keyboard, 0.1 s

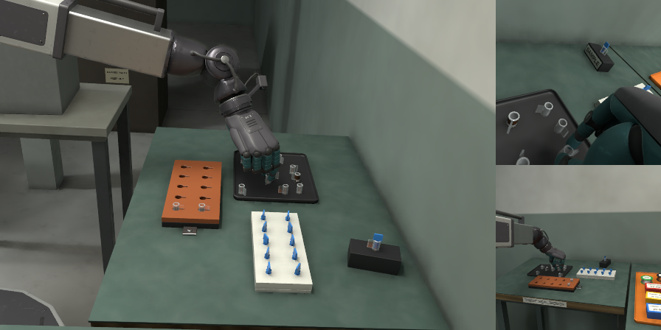R 64 459 840, 15 98 10, 55 0 -84, 0, tips 24 37 122, 22 60 122, 6 29 74, -8 26 66, -19 29 67. Base. Camera 495, 3 46 89, 100 -7 0

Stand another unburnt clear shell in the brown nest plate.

> a2 r7 s1 q1
